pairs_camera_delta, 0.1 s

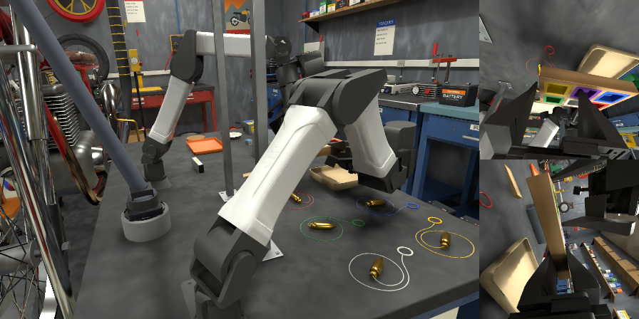R 237 -29 771, -38 -29 88, -6 -94 -34, 22. L 154 -47 796, 23 97 -9, 93 -19 32, 75. Camera 347, -6 -94 -33

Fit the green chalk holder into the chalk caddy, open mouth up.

R: position x=+0 y=+0 z=+0 rotation rx=-0.1 ry=+0.0 rz=+0.1 grip=-10 | L: position x=+1 y=-16 z=-6 rotation rx=-0.2 ry=+0.1 rz=-0.7 grip=-12
